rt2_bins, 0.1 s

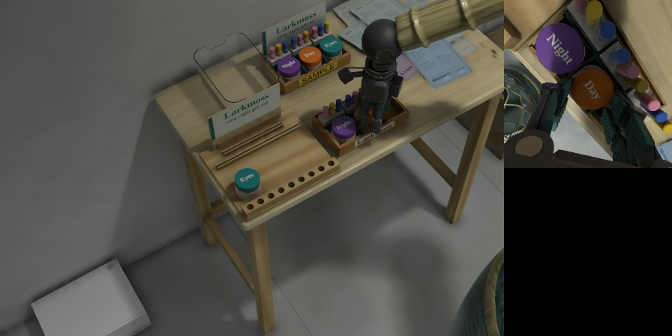R 708 -29 61, 1 0 -100, 71 -70 1, 54. Camera -190 521 1324, 56 -16 -81, -35 -93 -6

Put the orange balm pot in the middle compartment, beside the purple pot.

0 128 128 128 128 128 128 99
